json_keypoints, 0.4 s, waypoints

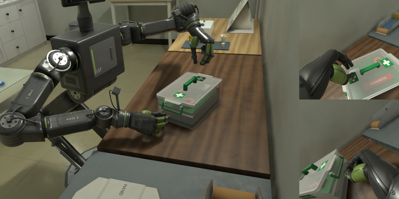R 483 -135 837, 31 91 -26, 95 -32 1, 0, tips 15 37 124, 16 57 126, 6 44 75, -10 40 66, -21 39 59. L 511 101 969, 0 -36 -93, -100 9 -4, 16, tips 15 -31 124, 24 -62 126, 6 -62 125, -10 -40 66, -21 -39 60. Base. Camera 928 -879 1396, -49 72 -49, 84 53 -6
{"right": {"points": [445.9, -245.2, 868.8, 473.7, -132.3, 837.3, 492.6, -138.7, 837.4], "thumb": [15.3, 36.9, 123.9], "index": [16.1, 57.3, 125.9], "middle": [6.2, 43.8, 74.6], "ring": [-10.1, 40.1, 66.0], "little": [-21.4, 39.1, 59.4]}, "left": {"points": [510.4, 143.7, 1081.1, 492.9, 102.3, 968.4, 529.1, 99.1, 969.8], "thumb": [15.0, -30.8, 124.1], "index": [23.7, -62.3, 125.5], "middle": [6.5, -62.2, 125.3], "ring": [-9.8, -40.3, 66.3], "little": [-21.3, -39.3, 59.6]}, "base": [0.0, 0.0, 0.000]}

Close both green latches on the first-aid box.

{"right": {"points": [446.3, -242.3, 869.0, 474.2, -129.5, 837.3, 493.3, -136.0, 837.4], "thumb": [15.0, 36.8, 124.1], "index": [15.7, 57.4, 125.0], "middle": [6.1, 43.8, 73.9], "ring": [-10.2, 40.2, 65.7], "little": [-20.7, 38.9, 59.7]}, "left": {"points": [517.2, 289.8, 1002.4, 497.4, 196.1, 928.9, 523.7, 193.9, 929.3], "thumb": [15.1, -35.3, 124.2], "index": [23.7, -57.0, 125.1], "middle": [6.5, -57.7, 125.3], "ring": [-9.9, -40.3, 66.4], "little": [-21.0, -39.3, 59.8]}, "base": [-0.3, 0.4, 0.000]}
